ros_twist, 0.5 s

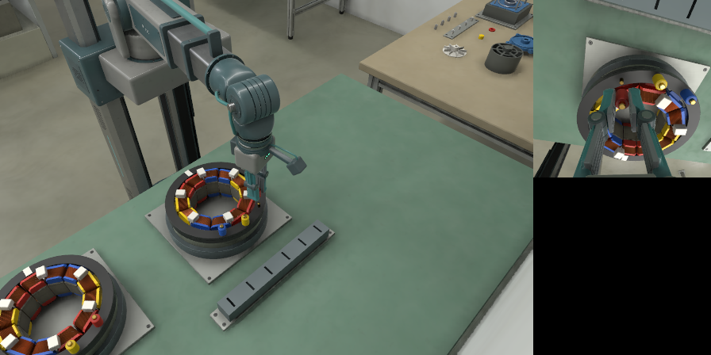R 637 -126 135, -1 0 -100, 26 -97 0, 15. Base. Camera 1066 -492 767, -51 47 -73, 69 73 -1

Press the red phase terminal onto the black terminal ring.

twist: {linear: {x: 0.001, y: 0.000, z: -0.010}, angular: {x: -0.01, y: 0.01, z: -0.01}}
gripper: {position: 0.000}
cmd_vel: {linear: {x: 0.000, y: 0.000}, angular: {z: 0.000}}
